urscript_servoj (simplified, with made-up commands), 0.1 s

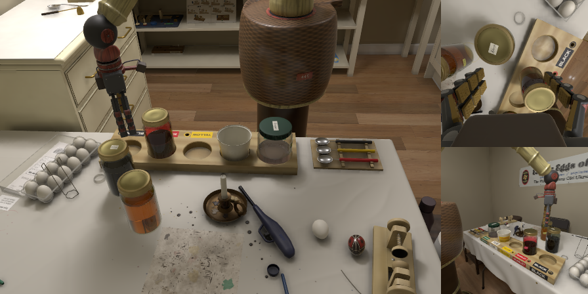R joints 62 47 24 59 0 51 23, 373 -647 221, -1 1 -100, -100 -8 1, 116. Torso joints 358. Camera 1325 -535 837, -77 14 -63, 22 97 -6
servoj([1.0831, 0.8142, 0.4252, 1.0292, -0.0041, 0.8856, 0.4080])
rq_move(31)
set_torso([0.358])

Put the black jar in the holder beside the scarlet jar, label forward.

servoj([1.0709, 0.9062, 0.3557, 0.9141, -0.0061, 0.9688, 0.5781])
